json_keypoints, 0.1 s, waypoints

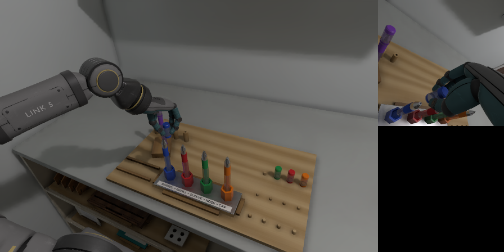R 406 81 997, 3 -2 -100, 86 -50 4, 9, tips 13 28 104, 20 51 105, 4 49 105. Base. Camera 23 -215 1354, 69 42 -59, 46 -89 -9
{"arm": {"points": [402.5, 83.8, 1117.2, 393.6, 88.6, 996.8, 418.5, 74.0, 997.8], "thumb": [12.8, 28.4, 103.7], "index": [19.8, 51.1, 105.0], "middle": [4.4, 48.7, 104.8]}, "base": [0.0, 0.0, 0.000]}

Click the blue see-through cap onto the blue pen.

{"arm": {"points": [397.5, 95.2, 1117.8, 391.9, 97.8, 997.6, 409.1, 87.8, 998.2], "thumb": [13.9, 42.0, 99.0], "index": [18.7, 43.4, 102.5], "middle": [4.4, 42.7, 102.0]}, "base": [0.1, 0.6, 0.000]}
